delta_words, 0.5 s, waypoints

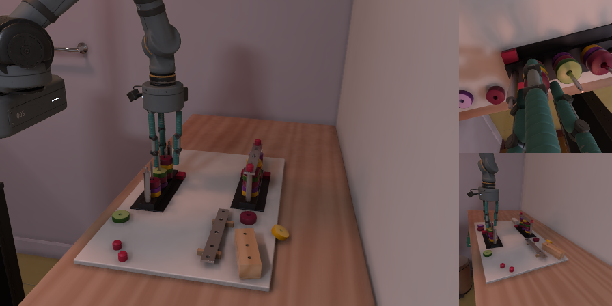R -155 419 980, 0 100 1, 34 0 -94, 42. Base. Camera 504, 1 38 93, 100 -3 0

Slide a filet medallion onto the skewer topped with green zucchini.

R up 26 tipaway 0
